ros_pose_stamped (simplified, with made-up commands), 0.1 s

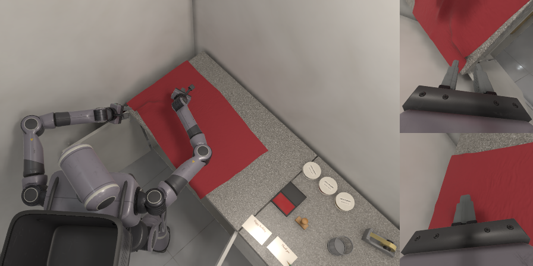R 703 -296 940, 76 3 -64, -29 -88 -39, 0. L 542 -22 967, 49 -37 -79, -80 18 -58, 35. Camera -214 -472 2509, 39 4 -92, 6 -100 -1
right_pose: {position: {x: 0.7026, y: -0.2961, z: 0.9403}, orientation: {x: -0.880, y: 0.219, z: -0.405, w: 0.119}}
right_gripper: {position: 0.0000}
left_pose: {position: {x: 0.5416, y: -0.0224, z: 0.9672}, orientation: {x: -0.559, y: 0.763, z: -0.309, w: 0.093}}
left_gripper: {position: 0.0345}

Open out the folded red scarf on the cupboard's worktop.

right_pose: {position: {x: 0.6646, y: -0.3349, z: 0.9440}, orientation: {x: -0.884, y: 0.245, z: -0.382, w: 0.112}}
left_pose: {position: {x: 0.5235, y: -0.0421, z: 0.9770}, orientation: {x: -0.607, y: 0.726, z: -0.319, w: 0.055}}
